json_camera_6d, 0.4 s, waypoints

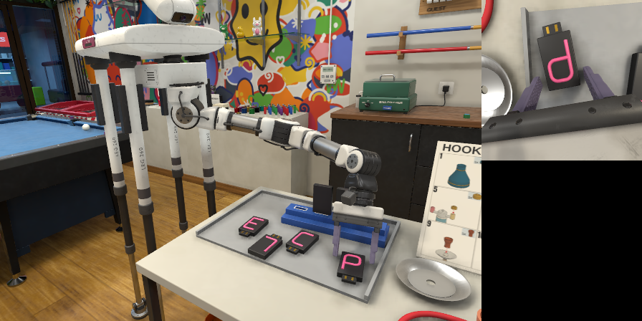R 273 227 739, -14 99 -9, -91 -9 42, 72. Base. Camera 477, -4 -95 -30
{"arm": {"position": [0.273, 0.227, 0.739], "rotation": [-0.401, -0.141, -0.905, -0.905, -0.089, 0.415], "gripper": 0.072}, "base": [0.000, 0.000, 0.000]}

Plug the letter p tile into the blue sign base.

{"arm": {"position": [0.273, 0.229, 0.739], "rotation": [-0.396, -0.140, -0.908, -0.908, -0.087, 0.409], "gripper": 0.042}, "base": [0.000, 0.000, 0.000]}
